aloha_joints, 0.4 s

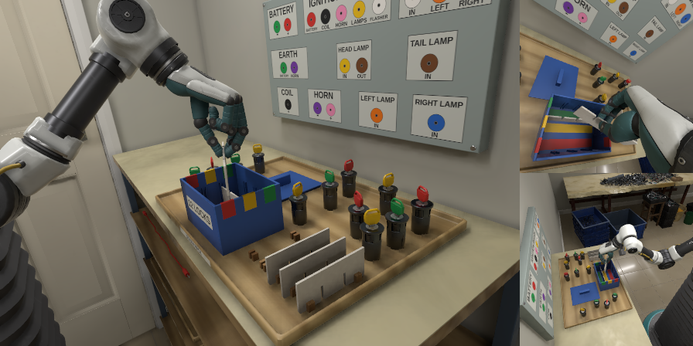R joints 30 15 104 -1 -100 20, 527 -357 1019, -2 -4 -100, 91 -42 0, 0, tips 15 40 124, 24 53 125, 6 53 125, -10 42 56, -22 41 51. Torso joints 391. Base. Camera 318 -825 1163, 47 81 -35, 84 -54 -11
[0.519, 0.269, 1.817, -0.019, -1.738, 0.350, 0.00, 0.015, 0.040, 0.124, 0.024, 0.053, 0.125, 0.006, 0.053, 0.125, -0.010, 0.042, 0.056, -0.022, 0.041, 0.051, 0.391, 0.000, 0.000, 0.000]

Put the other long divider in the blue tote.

[0.401, 0.341, 1.984, 0.269, -1.657, 0.129, 0.00, 0.017, 0.059, 0.116, 0.021, 0.044, 0.121, 0.005, 0.043, 0.120, -0.011, 0.042, 0.056, -0.021, 0.041, 0.051, 0.391, 0.000, 0.000, 0.000]
